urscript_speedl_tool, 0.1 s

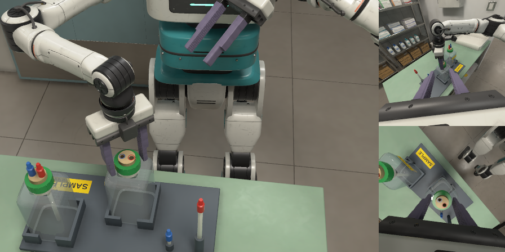R -136 884 665, 0 100 0, 85 0 53, 68. L 25 689 807, -62 57 -54, -66 0 75, 48. Camera 1088, 0 75 66, 100 0 0

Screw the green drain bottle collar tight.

speedl(in_tool([0.000, 0.000, 0.000, 0.00, 0.00, -0.02]), a=5) # right
rq_move(199) # right
speedl(in_tool([0.000, 0.000, 0.000, 0.00, 0.00, 0.00]), a=5) # left
rq_move(160) # left
